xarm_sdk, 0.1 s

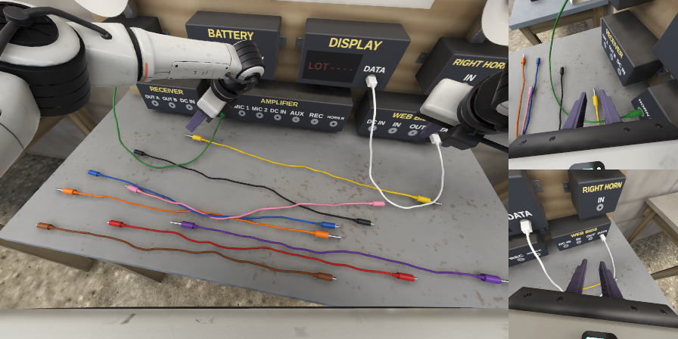R 447 -370 182, 50 -41 -76, -64 -77 -1, 29. L 610 170 77, 22 60 -77, 94 -35 0, 32. Base. Head 0 54. Camera 143 0 480, 59 0 -81, 0 -100 0
right.set_servo_cartesian([446.7, -370.2, 182.1, -179.4, -40.4, -40.3])
right.set_gripper_position(196)
left.set_servo_cartesian([609.8, 170.4, 77.3, -180.0, -40.0, 69.5])
left.set_gripper_position(214)
base.move(0.0, 0.0, 0.0)
head.move(-0.1, 53.6)

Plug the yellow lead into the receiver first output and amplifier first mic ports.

right.set_servo_cartesian([446.7, -370.1, 182.1, -179.4, -40.4, -40.3])
left.set_servo_cartesian([609.8, 169.4, 69.3, -180.0, -39.9, 69.4])
left.set_gripper_position(174)
base.move(0.1, 0.0, 0.0)
